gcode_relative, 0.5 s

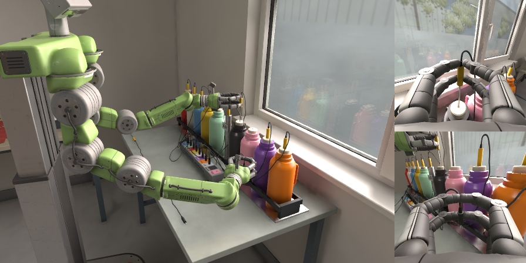R 661 -133 217, 61 79 0, 79 -61 0, 0, tips 19 -5 130, 18 5 130, -18 10 129, -18 -10 129. L 736 141 386, 91 -41 7, -42 -91 2, 3, tips 19 11 144, 18 -8 143, -18 -12 145, -18 13 145. Base. Camera 234 -1089 791, 22 89 -39, 97 -24 -1

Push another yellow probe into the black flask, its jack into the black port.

T1 G91 G1 X-0.4 Y0.0 Z0.3 A0.1 B-0.1 C0.0 S0.0
T2 G91 G1 X0.3 Y-0.6 Z-47.8 A0.0 B0.0 C0.0 S0.0
T2 M100 (thumb) 0.0 -12.1 -5.3
T2 M100 (index) 0.0 16.1 -7.0
T2 M100 (middle) 0.0 16.1 -8.2
T2 M100 (ring) 0.0 -16.7 -8.2
